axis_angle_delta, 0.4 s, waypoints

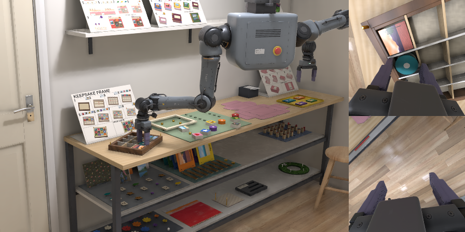R 389 -533 304, 0 0 -100, 0 -100 0, 94. L 220 555 44, 0 0 -100, 93 36 0, 59. Base. Camera -2161 1072 908, 92 -27 -28, -28 -96 1

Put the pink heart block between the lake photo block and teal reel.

left position: 0.2 -1.1 4.2; rotation: 0.03 0.01 -1.00 3.3; gripper: 6.6
base: 0.0 0.0 0.0
